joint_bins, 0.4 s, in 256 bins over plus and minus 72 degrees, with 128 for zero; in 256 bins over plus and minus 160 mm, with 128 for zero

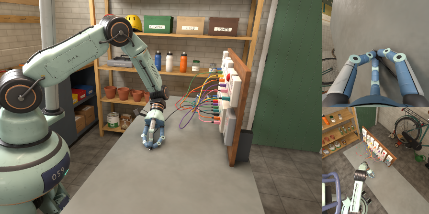R joints -44 49 95 138 -77 159, 375 177 18, 5 -79 -61, -5 61 -79, 8, tips 0 -7 147, 14 7 147, -13 7 147. Torso joints 291. Base. Camera 563 -560 477, -19 91 -36, 98 21 3

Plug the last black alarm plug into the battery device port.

128 128 128 128 128 128 0 128 133 124 119 123 124 136 123 124 128 128 128 128
